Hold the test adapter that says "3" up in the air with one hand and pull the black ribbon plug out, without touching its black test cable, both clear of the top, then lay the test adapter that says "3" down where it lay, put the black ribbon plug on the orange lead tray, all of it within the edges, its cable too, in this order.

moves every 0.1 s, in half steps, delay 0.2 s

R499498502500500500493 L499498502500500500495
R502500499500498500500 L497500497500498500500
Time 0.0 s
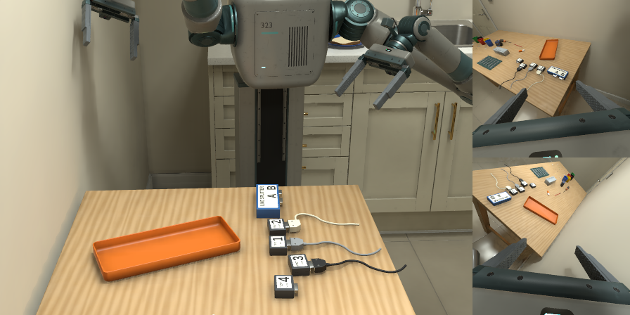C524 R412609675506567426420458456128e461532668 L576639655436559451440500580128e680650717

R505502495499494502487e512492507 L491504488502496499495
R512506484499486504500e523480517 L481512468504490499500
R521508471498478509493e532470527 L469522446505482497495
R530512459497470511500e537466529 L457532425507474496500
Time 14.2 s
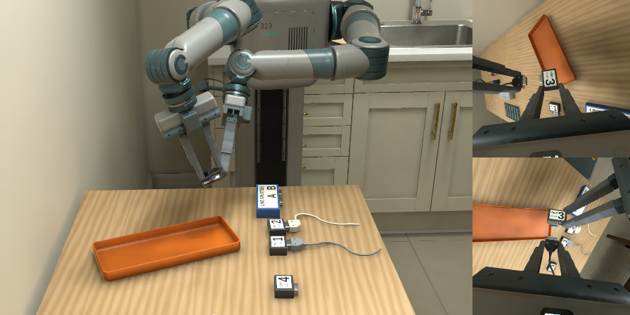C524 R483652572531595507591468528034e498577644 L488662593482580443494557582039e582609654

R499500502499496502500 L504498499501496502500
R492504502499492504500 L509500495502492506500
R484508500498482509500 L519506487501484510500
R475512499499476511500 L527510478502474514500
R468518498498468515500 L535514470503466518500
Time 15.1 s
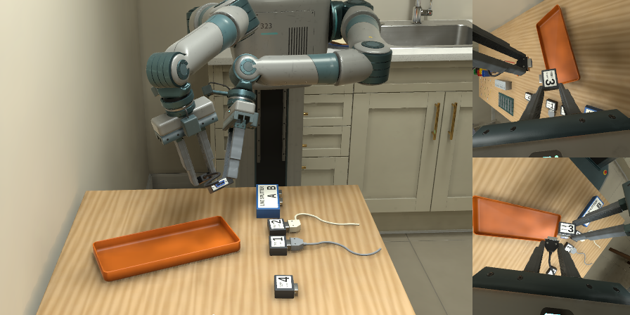C524 R478654571523597510587474542034e496581643 L492664589485580442477554581039e584612654

R455522495497456521500 L547520460502456524500
R455524495497456521500 L549520460502456524500
R455522494497456521500 L547520460502456524500
R454522492497456519500 L549518460502456524500
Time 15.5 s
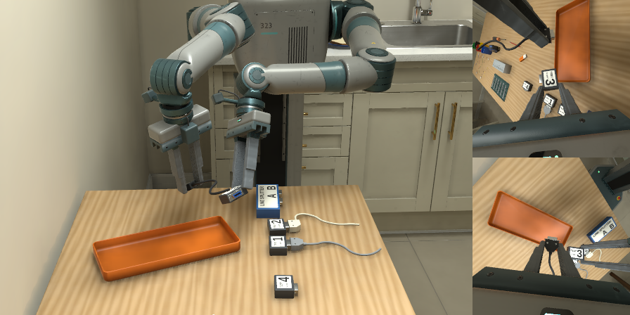C524 R470659569508599514575485564034e494585641 L500668581489579440449547572039e586617654

R454522492499456519500 L548520462502456524500
R454522492499456521500 L548518462502454524500
R455522494497456521500 L548520462502454524500
R454522492497456521500 L548520462502456524500
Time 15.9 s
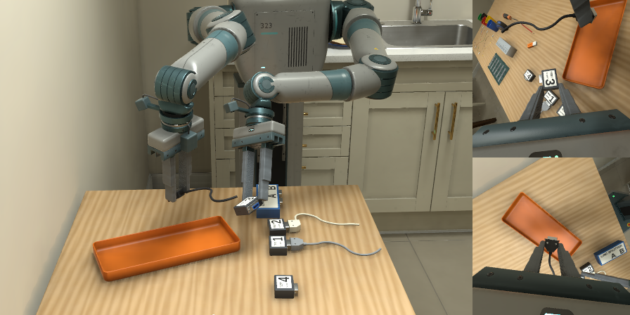C524 R462663568494599513559493581034e494589640 L507671574493579439427538557039e588622654

R454520492497456521500e515520500 L548520462502456524500
R454518492497456521500 L548520462502456524500
R456520491497456521500 L546522463502456522500
R456520489497458521500 L545520461502456522500
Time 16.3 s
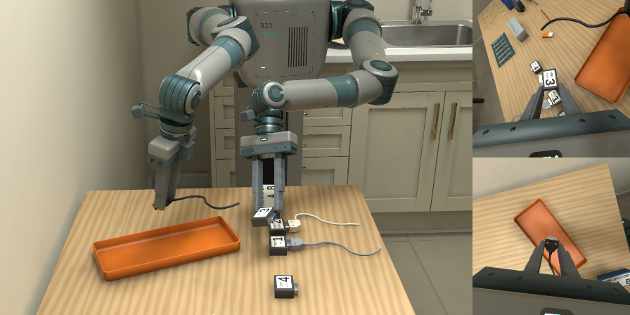C524 R455667566480598509538499593034e497593640 L515675568498580440411526538039e588625655

R456520489497458521500 L548518462502456522500
R456520489497456521500 L546522463502456524500
R458518489497456521500 L543528468502460522500
R458518489497456521500 L536538474501466518500
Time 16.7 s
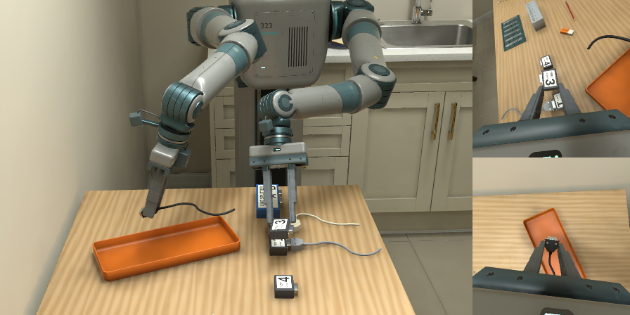C524 R448670564470595503518503598034e502595641 L521678562502581441403515518039e586628655

R458518489499456521500e516516504 L528548480500474515500
R458520489499456521500e513516503 L519558487500482508500
R458518489499458521500e509512502 L511562495499490504500
R461516488497460519500 L506556498
